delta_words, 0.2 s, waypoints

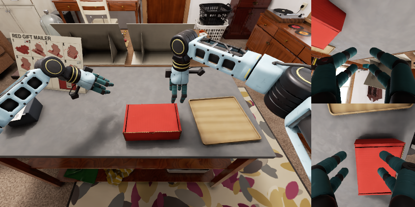R 89 428 429, 0 100 -1, 2 -1 -100, 58, tips 19 -37 131, 19 37 131, -19 37 131, -19 -38 131. L -219 428 478, 56 72 40, -68 12 73, 22, tips 19 19 131, 19 -19 131, -19 -19 131, -19 19 131. Base. Head 0 49. Camera 1373, 0 75 66, 100 0 0

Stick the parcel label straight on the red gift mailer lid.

R right 4 up 1 away 4 tipaway 1 open 1t500500500i500500500m500500500r500500500 L left 62 near 18 tipaway 9 ccw 1 tipleft 11 open 1i500500500m500500500r500500500 B500500500
